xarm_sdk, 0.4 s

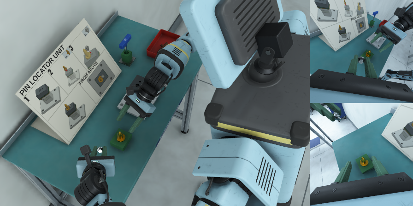R 429 98 962, 29 71 -64, 93 -38 -1, 60. L 439 257 1032, 37 -73 -57, -89 -45 -1, 21. Base. Camera 87 589 2023, 22 -49 -84, -91 -41 0
right.set_servo_cartesian([428.9, 97.6, 961.9, -179.4, -50.2, 67.4])
right.set_gripper_position(464)
left.set_servo_cartesian([438.9, 257.0, 1032.3, -179.2, -55.3, -63.8])
left.set_gripper_position(159)
base.move(0.0, 0.0, 0.0)

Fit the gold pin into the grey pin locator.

right.set_servo_cartesian([438.1, 111.1, 927.3, -179.4, -50.1, 67.4])
right.set_gripper_position(309)
left.set_servo_cartesian([438.9, 256.9, 1032.3, -179.3, -55.3, -63.8])
left.set_gripper_position(0)
